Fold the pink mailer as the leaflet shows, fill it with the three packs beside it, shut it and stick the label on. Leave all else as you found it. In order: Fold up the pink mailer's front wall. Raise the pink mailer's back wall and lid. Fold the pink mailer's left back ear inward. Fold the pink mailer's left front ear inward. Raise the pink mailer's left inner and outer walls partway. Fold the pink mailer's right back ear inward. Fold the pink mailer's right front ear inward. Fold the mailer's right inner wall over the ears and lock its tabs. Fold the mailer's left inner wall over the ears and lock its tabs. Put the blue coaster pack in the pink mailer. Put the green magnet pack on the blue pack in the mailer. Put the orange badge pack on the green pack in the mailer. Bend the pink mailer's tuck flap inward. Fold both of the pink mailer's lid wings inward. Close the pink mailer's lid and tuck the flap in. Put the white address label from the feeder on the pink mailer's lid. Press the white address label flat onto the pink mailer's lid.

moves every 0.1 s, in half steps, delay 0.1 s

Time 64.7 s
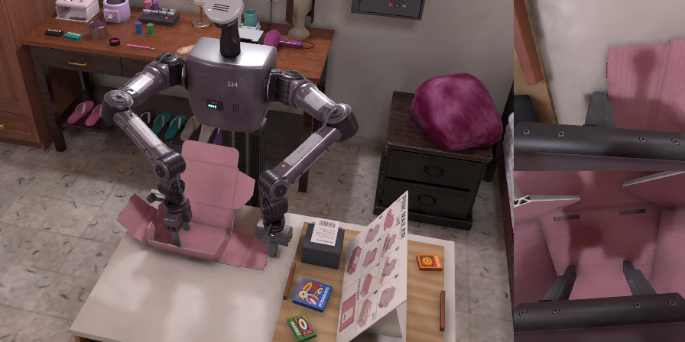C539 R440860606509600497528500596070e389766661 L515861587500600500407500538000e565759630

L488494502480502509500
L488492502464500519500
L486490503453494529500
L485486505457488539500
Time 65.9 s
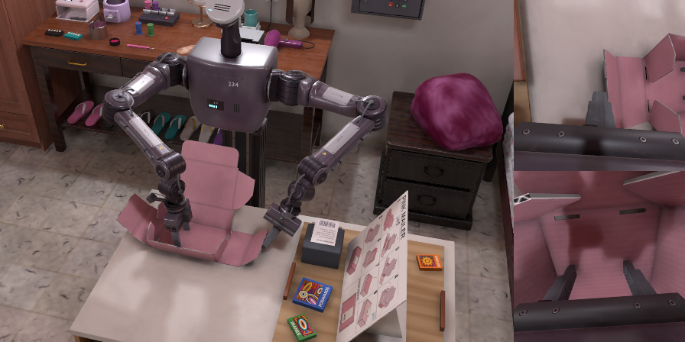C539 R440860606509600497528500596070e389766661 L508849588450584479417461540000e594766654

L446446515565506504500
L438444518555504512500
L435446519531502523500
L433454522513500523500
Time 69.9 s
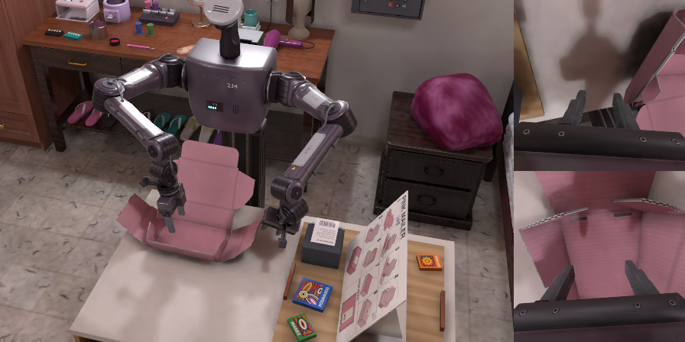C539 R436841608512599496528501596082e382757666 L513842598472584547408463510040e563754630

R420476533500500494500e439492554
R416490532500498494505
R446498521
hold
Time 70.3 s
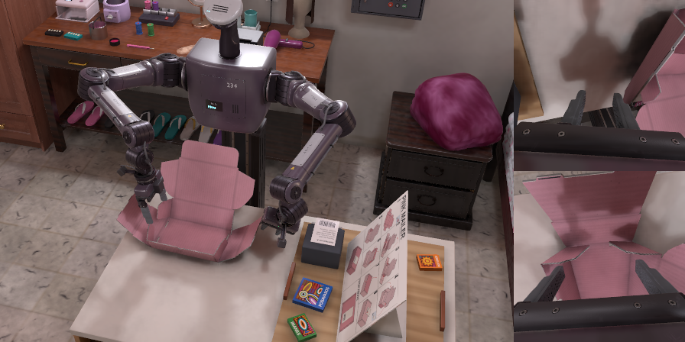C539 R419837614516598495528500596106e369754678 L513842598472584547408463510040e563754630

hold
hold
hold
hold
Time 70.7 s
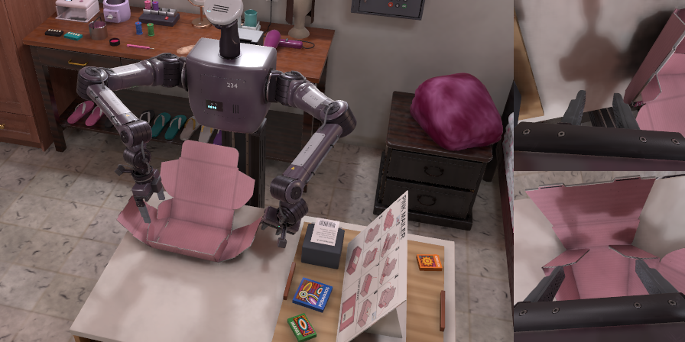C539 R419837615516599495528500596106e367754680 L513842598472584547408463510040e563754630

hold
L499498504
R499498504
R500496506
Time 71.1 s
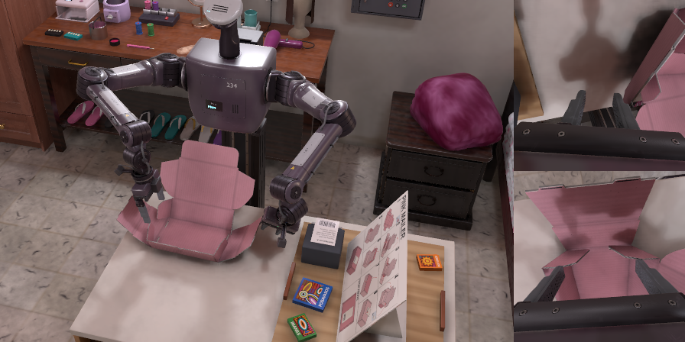C539 R419837615516599495528500596106e367754679 L513842599472584547408463510040e563754630

hold
hold
R494510502500502500500
R492522503
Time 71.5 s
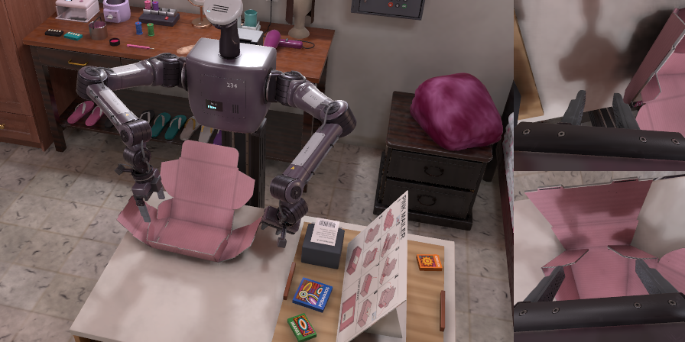C539 R419836615516599495528500596106e367754680 L513842599472584547408463510040e563754630

R494524502
R498520501499500498489
R500514500
R500514500500500500474
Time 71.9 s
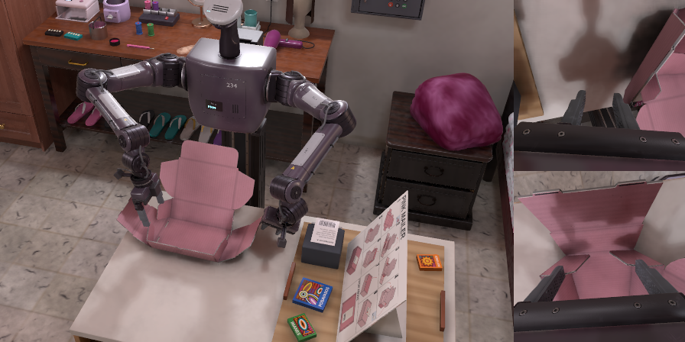C539 R417841615517598495529500596106e367756680 L513842599472584547408463510040e563754630

R503516501
R505518502498500501460
R509518501
R515516501500500500473
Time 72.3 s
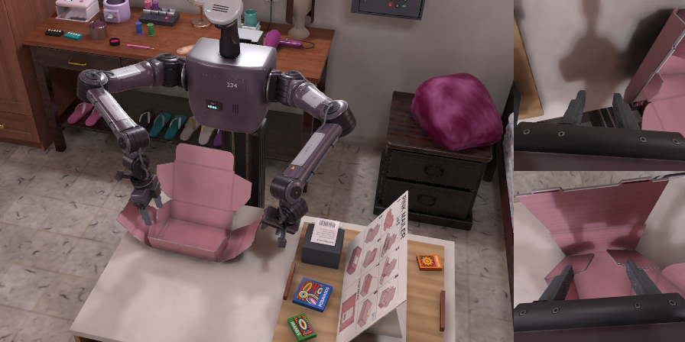C539 R418842614517598495529500596071e367757679 L513842599472584547408463510040e563754630

R519514500
R519514500501500502488
R517516500
R516514498500500500490
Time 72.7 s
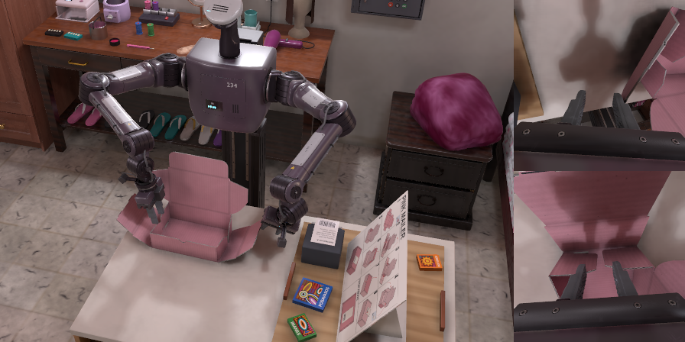C539 R421844613517598495529500596039e369758677 L513842599472584547408463510040e563754630

R516516498
R515512499
R509512501
hold
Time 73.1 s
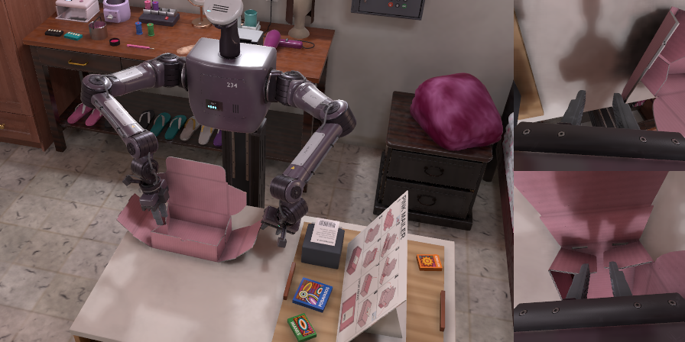C539 R425845612517598494529500596029e371759675 L513842599472584547408463510040e563754630

hold
hold
L487490505
L472478510501498502516
L453472517503492514500
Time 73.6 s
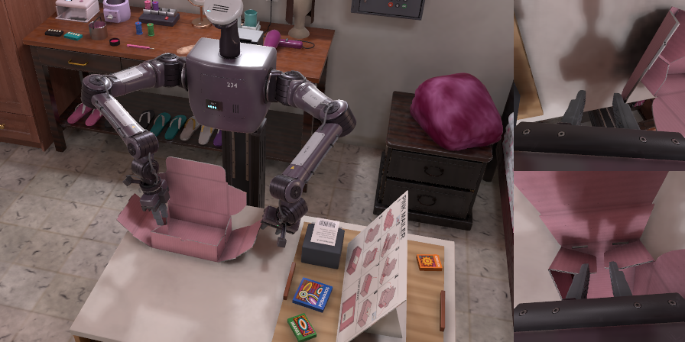C539 R425845612517598494529500596029e371759674 L512842599472584547408463510040e563754630

L437472525507488525520e529516511
L428478530508486529500e530526513
L421488528508488527500
L418498527505492520500
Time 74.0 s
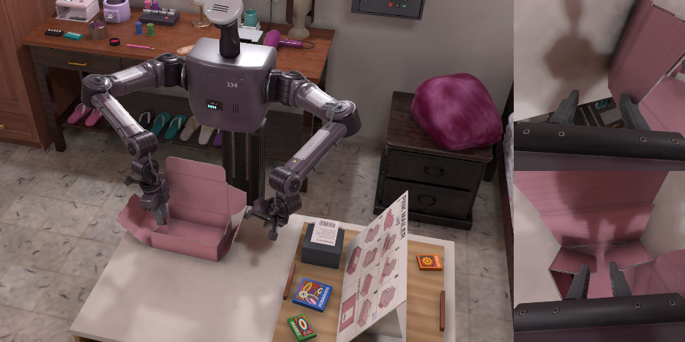C539 R425845612517598494529501596029e371759674 L499836604456576548414449501060e569757633

L416508526
L423522523500500500500
L436532517499504492494
L453536500499510479500
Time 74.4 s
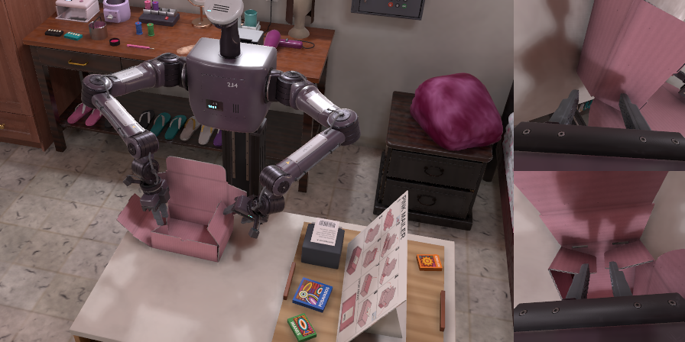C539 R425845612517598494529501596029e371759674 L482838609448571548419442497060e568764631

L465532485499514467493
L479526488497518461500
L493524498496520459500
L499530504495520457500
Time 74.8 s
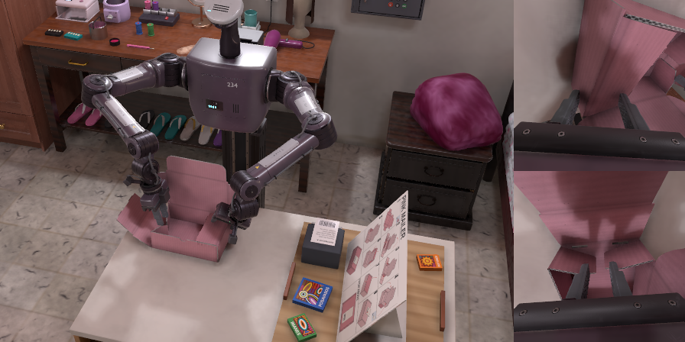C539 R425845612517598494529500596029e371759674 L474845608469580552408461507054e546760623

L503536508496522459500e360480506
L505538507497522463500e361492516
L506536504499518467479e378510520
L517522507501510478500
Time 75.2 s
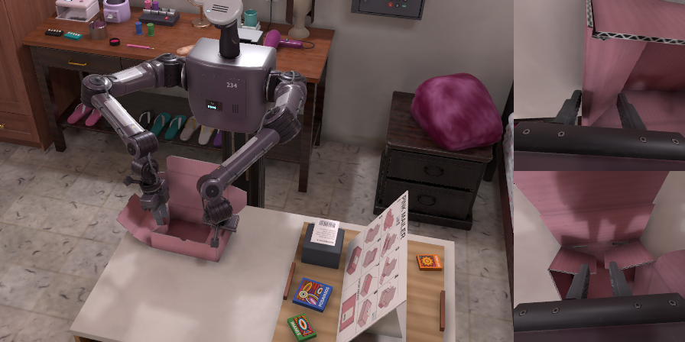C539 R425845612517598494529501596028e371759674 L474852609504585552403490523053e517756624

L520508510501506491490
L523502505501502497480
L521498499500500500469
L513498500
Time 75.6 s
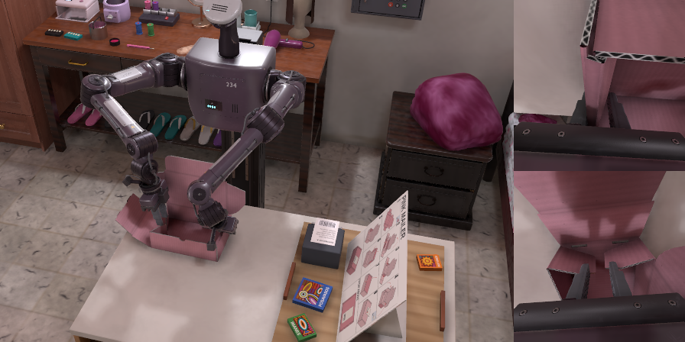C539 R424845612517598494529500596028e371759674 L477855609515584552404500528018e509757626

hold
L505500502
L506502504
hold
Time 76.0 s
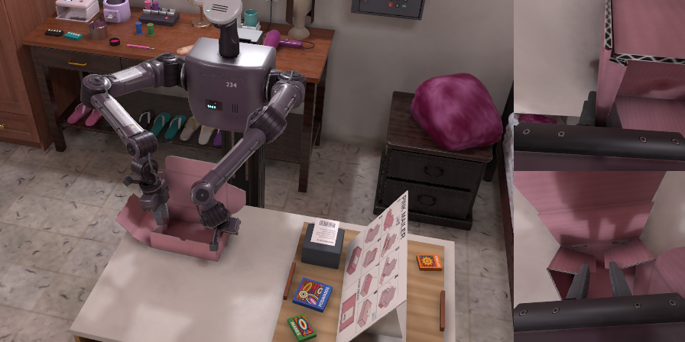C539 R425845612517598494529500596028e371759674 L478855609515584552404500528009e511757626

hold
L503512503499502498508
L499520503
L499532503
L501542502500502500500
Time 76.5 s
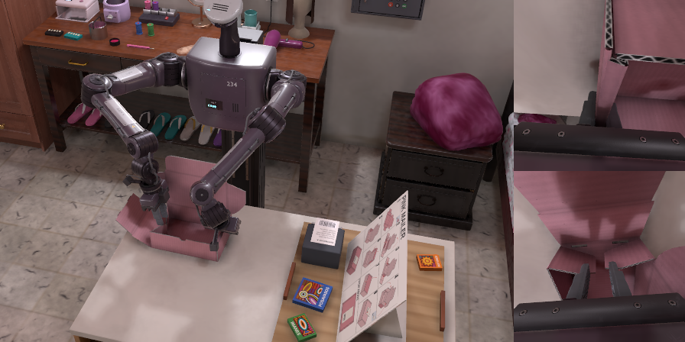C539 R425845612517598494529501596028e371759674 L478855609515584552404500527009e509757626

L501550504502502499500
L500540506506502500508
L504538511
L505534513
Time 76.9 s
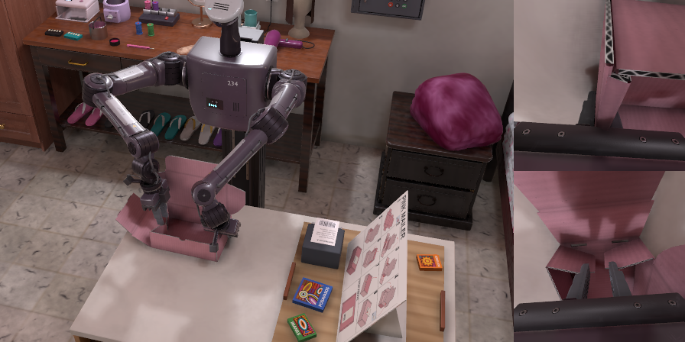C539 R425845612517598494529501596028e371759674 L478858608514587547404500528010e511759625

L505532515517500494500
hold
hold
L506532517521502493500
L506534517524502491500e431552516
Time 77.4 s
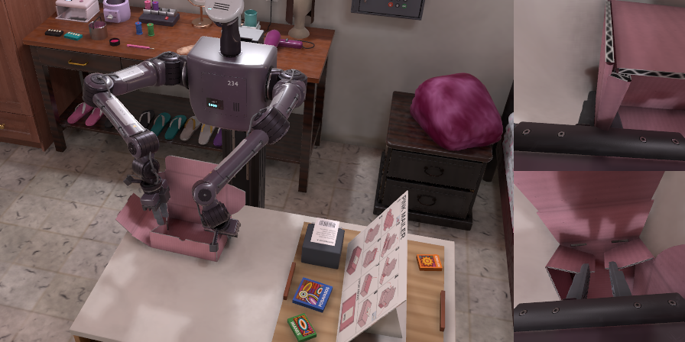C539 R425845612517598494529501596028e372759674 L478858608513587547404500528010e512759625

Re502498499 L506536517524504491508e423568521
L509542514521504493500e430570523
Le439556520
hold
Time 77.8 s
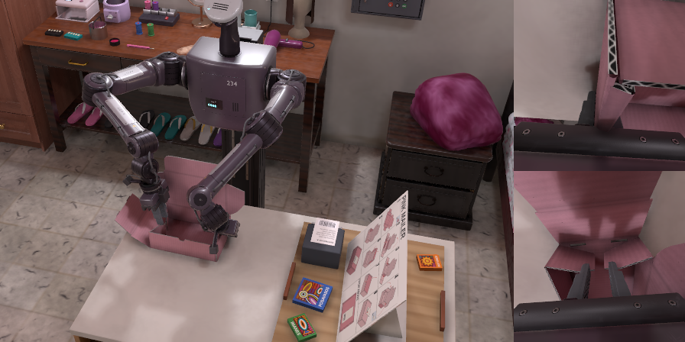C539 R424845612517598493529502596026e372759674 L477857609514584552403500526011e507764626

hold
L510544517515504495508
hold
hold
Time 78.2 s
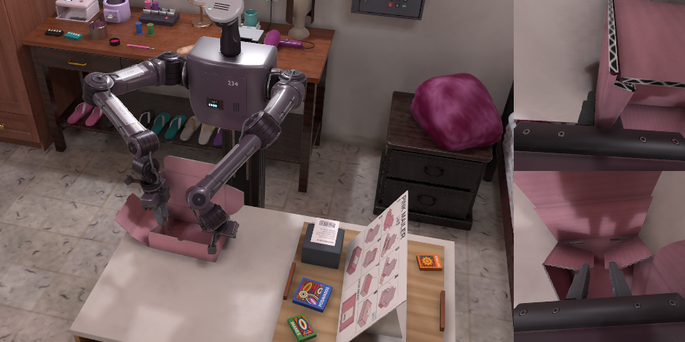C539 R425845612517598494529501596028e372759674 L476858608514585551404499527011e506765626

hold
hold
hold
hold
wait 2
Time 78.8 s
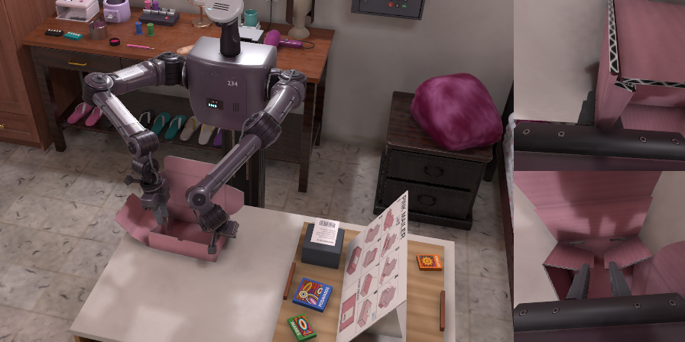C539 R425845612517598494529501596028e372759674 L476858608514585551404500527011e506765626

hold
hold
hold
hold
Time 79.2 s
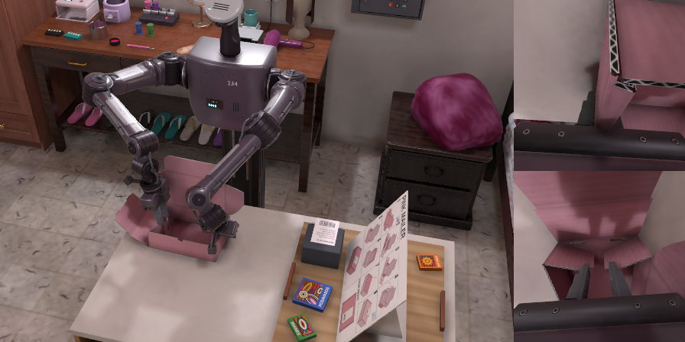C539 R425845612517598494529501596028e372759674 L476858608514585551404500527011e506765626

hold
hold
hold
hold
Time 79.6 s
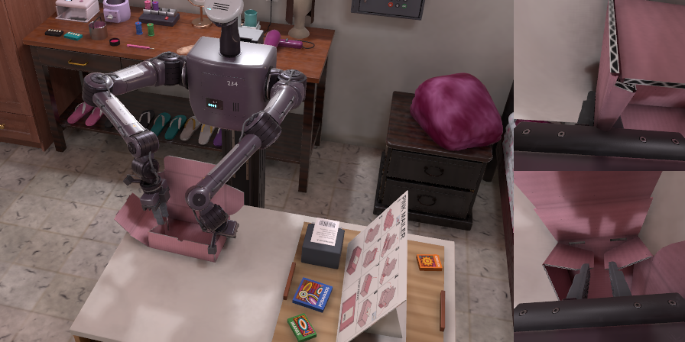C539 R425845612517598494529501596028e372759674 L476858608514585551404500527011e506765626

hold
hold
hold
hold
hold
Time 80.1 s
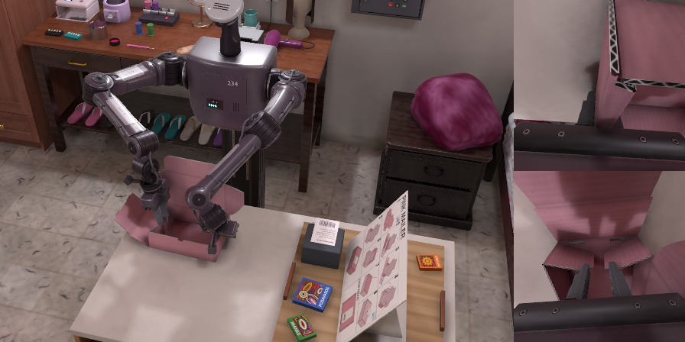C539 R425845612517598494529501596028e372759674 L476858608514585551404500527011e506765626

hold
hold
hold
hold
hold
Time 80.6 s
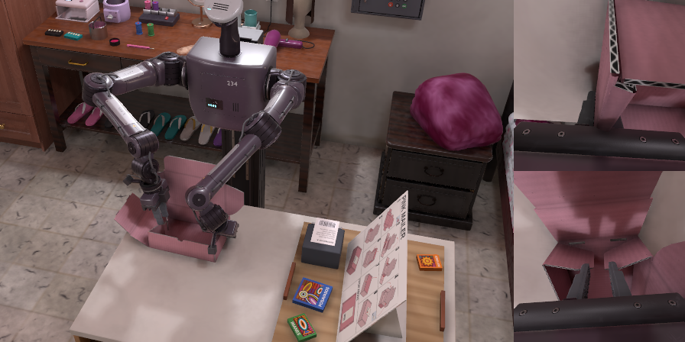C539 R425845612517598494529501596027e372759674 L476858608514585551404500527011e506765626

hold
hold
hold
hold
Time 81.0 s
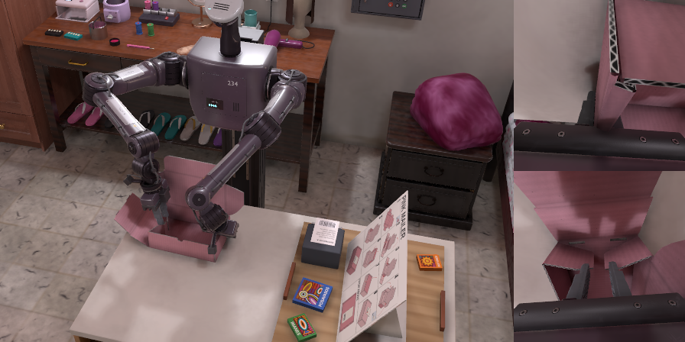C539 R425845612517598494529501596028e372759674 L476858608514585551404500527011e506765626

hold
hold
hold
hold
hold
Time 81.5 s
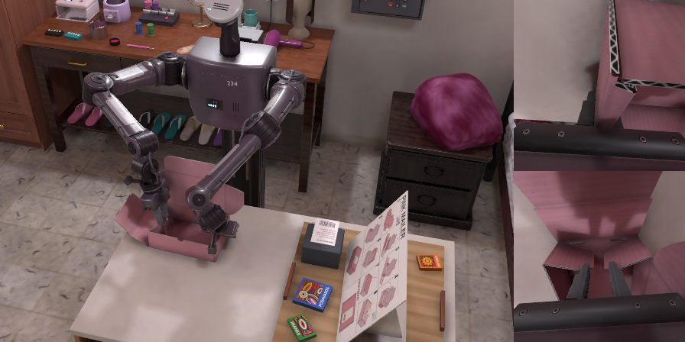C539 R425845612517598494529501596028e372759674 L476858608514585551404500527011e506765626

hold
hold
hold
hold
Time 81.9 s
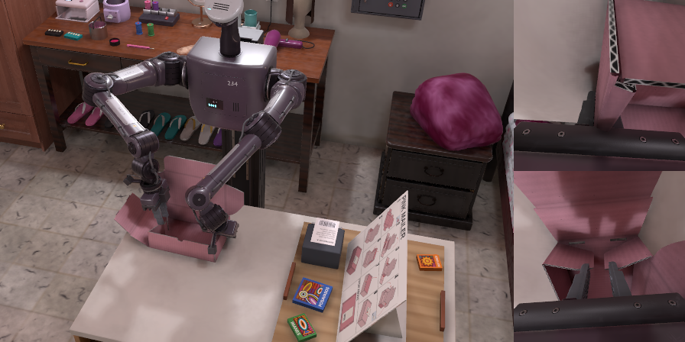C539 R425845612517598494529501596028e372759674 L476858608514585551404500527011e506765626

hold
hold
hold
hold
hold
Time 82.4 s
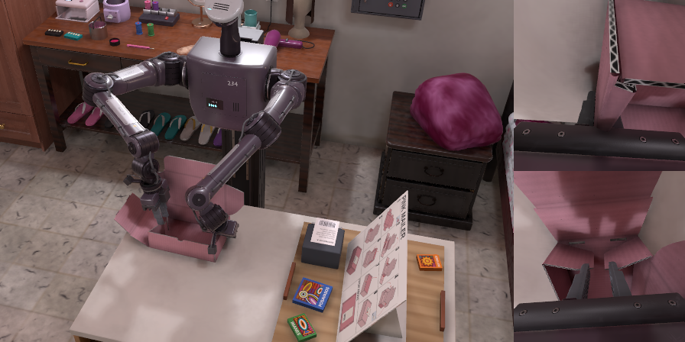C539 R425845612517598494529501596028e372759674 L476858608514585551404500527011e506765626

hold
hold
hold
hold
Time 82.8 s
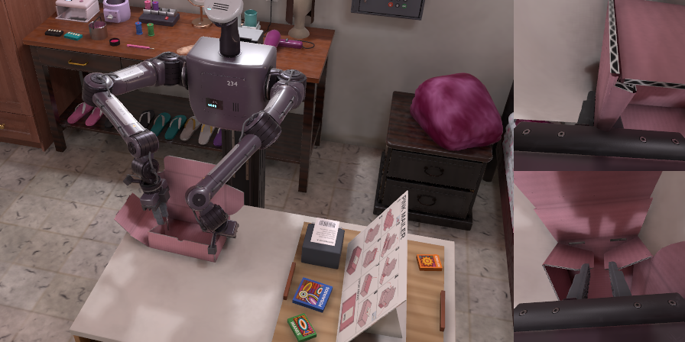C539 R425845612517598494529501596027e372759674 L476858608514585551404500527011e506765626

hold
hold
hold
hold
hold
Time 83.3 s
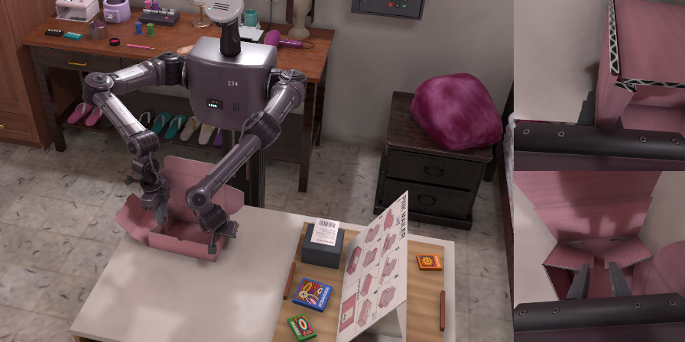C539 R425845612517598494529501596028e372759674 L476858608514585551404500527011e506765626

hold
hold
hold
hold
hold
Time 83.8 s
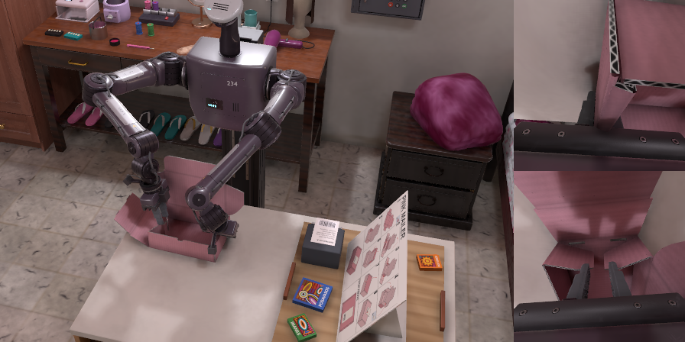C539 R425845612517598494529501596028e372759674 L476858608514585551404500527011e506765626

R498510501 L508532512509506497490
R499510503 L505520507506508498500e487496505
L504504511508504497500e491484503
R499510504 L505492515506502498500e501480502
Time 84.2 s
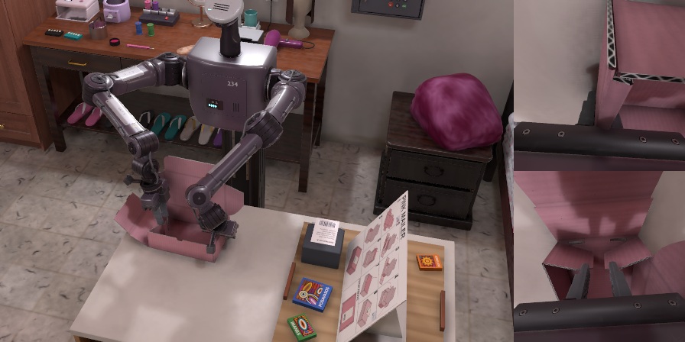C539 R425845612517598494529501596028e372759674 L476858607515586548404500530010e507763626

R504510511 L509490524506500498500e508482499
R511508519499498503500 L514492533e516486497
R519510529 L523496541506500500500e524486496
R522510532500496500500 L524498544507500502500
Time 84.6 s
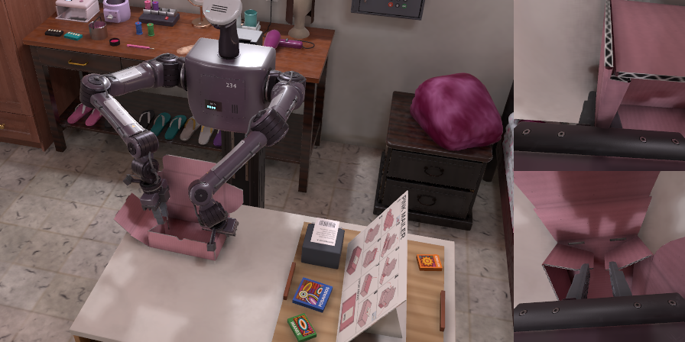C539 R425845614517598495528500596028e371758675 L477857609515586548404501528009e513758625

R522510531500496500500 L523498541507500502500
R517510524 L518498532
R509510514 L509498520506502500500
hold
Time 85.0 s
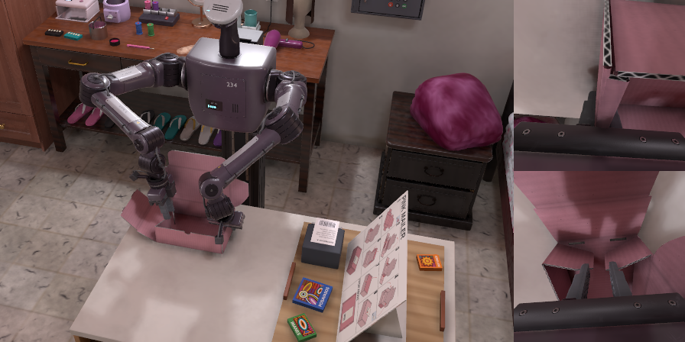C539 R430845619517598495526500597028e370758676 L481857616514586549403501525009e523756623

hold
L503508514508502499506
L503514520510498499500
R501510504 L506518521514500497500
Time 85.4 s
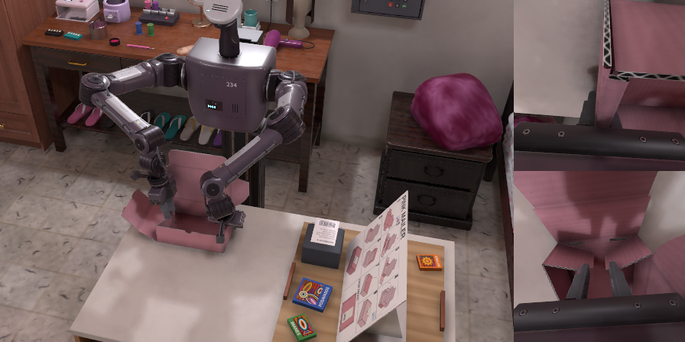C539 R430845620517598495526500597028e370758676 L482857617512586549403500524009e525756623

L505520520518502496500
R501510504500498500500 L507526519520502495500
L507530521520502495500
L507532519520502495500
